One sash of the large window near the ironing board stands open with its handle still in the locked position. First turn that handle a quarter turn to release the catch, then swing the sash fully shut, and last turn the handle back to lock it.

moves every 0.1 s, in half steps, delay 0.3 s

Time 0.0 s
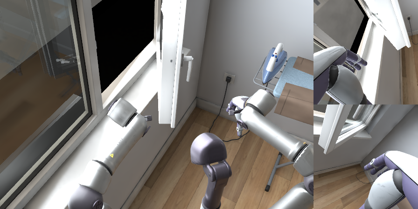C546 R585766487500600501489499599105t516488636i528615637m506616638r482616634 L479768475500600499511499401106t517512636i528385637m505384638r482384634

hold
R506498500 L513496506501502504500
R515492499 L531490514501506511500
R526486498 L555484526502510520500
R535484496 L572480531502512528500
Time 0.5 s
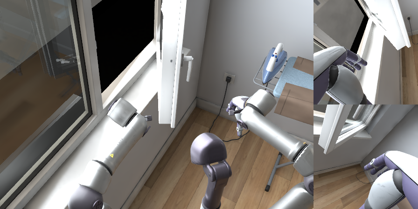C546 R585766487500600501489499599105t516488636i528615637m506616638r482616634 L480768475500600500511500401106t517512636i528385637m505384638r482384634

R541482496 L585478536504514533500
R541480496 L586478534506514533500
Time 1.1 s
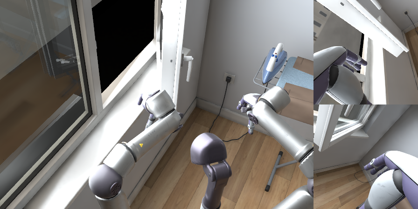C546 R596761486500600501489499599105t516488636i528615637m505616638r482616634 L501761485470595505497505400106t517512636i528385637m506384638r482384634

R541482496 L581486535509512532500
R541480496 L579488534509512532500
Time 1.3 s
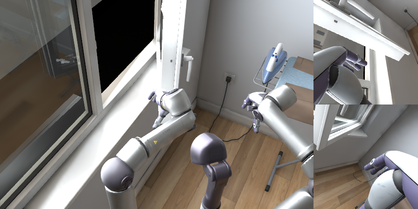C546 R599759486500600501489499599105t516488636i528615637m506616638r482616634 L507759488462592508493506400106t517512636i528385637m505384638r482384634

R543480497 L576490537509512532500
R541480496 L573492542510510533500
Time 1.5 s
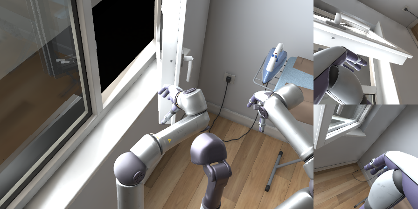C546 R605757485500600501489499599105t516488636i528615637m505616638r482616634 L518757493449585514486508401106t517512636i528385637m506384638r482384634

R535484496 L571492548510510533500
R528488498 L568494551510512533500
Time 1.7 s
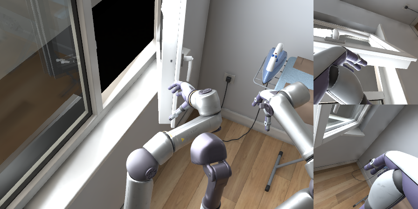C546 R610755485500600501489499599105t516488636i528615637m505616638r482616634 L526755497440578519481509402106t517512636i528385637m505384638r482384634

R515494499 L559496559510510533500
R506498500 L553496565510510533500
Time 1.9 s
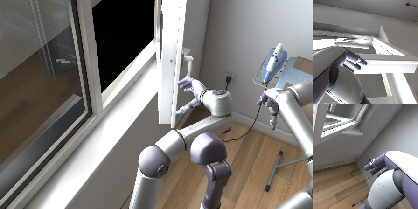C546 R614753484500600501489499599105t516488636i528615637m505616638r482616634 L534753502431569524476510403106t517512636i528385637m506384638r482384634

L547498570510510533500
L540498572510510533500
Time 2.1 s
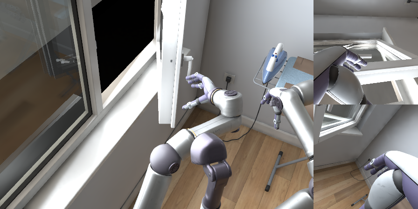C546 R617752484500600501489499599105t516488636i528615637m506616638r482616634 L541752508425559530471510405106t517512636i528385637m506384638r482384634

L535500574510510535500
L527502578512508535500
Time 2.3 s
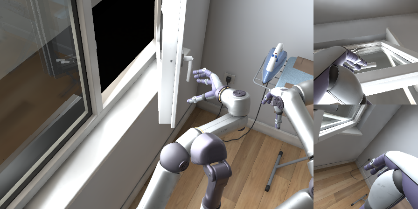C546 R617751484500600501489499599105t516488636i528615637m506616638r482616634 L546751516419548534466510406106t517512636i528385637m505384638r482384634

L522502568512508529500
L517502552508506521500
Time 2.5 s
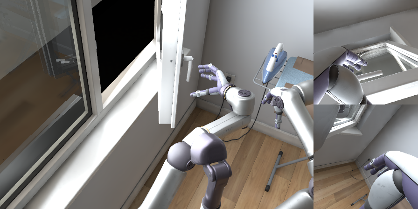C546 R617751484500600501489499599105t516488636i528615637m506616638r482616634 L550750524415537538462508408106t517512636i528385637m505384638r482384634

L509498530506504514500
L504502514
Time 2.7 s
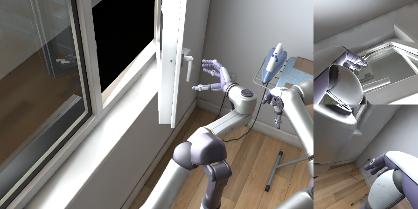C546 R617751484500600501489499599105t516488636i528615637m506616638r482616634 L553750533412524542459507409106t517512636i528385637m506384638r482384634

hold
hold
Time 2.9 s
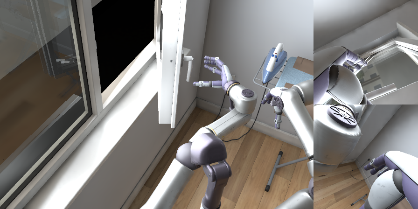C546 R617751484500600501489499599105t516488636i528615637m506616638r482616634 L554750536412518544457507410106t517512636i528385637m506384638r482384634

L497498501
L489498515501502498500
